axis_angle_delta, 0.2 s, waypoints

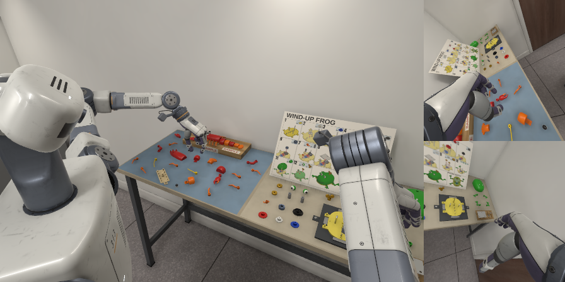R 633 -129 288, 0 0 -100, 100 0 0, 96, tips 15 -12 123, 21 106 124, 4 106 125, -13 107 122, -28 104 102. L 401 462 180, 0 0 -100, -79 62 0, 18, tips 15 -23 124, 16 -68 125, 6 -44 74, -10 -40 66, -21 -39 60. Base. Camera 228 -386 685, 24 85 -48, 96 -29 -3

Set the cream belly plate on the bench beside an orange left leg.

right position: 0.0 0.0 0.0
left position: -4.6 3.7 -3.9; rotation: 0.00 0.00 -1.00 15.3; gripper: 1.4; thumb: 0.0 -0.4 0.0; index: 0.0 0.4 0.0; middle: 0.0 0.0 0.0; ring: 0.0 -0.1 -0.1; little: 0.0 0.0 -0.1
base: 0.0 0.0 0.0
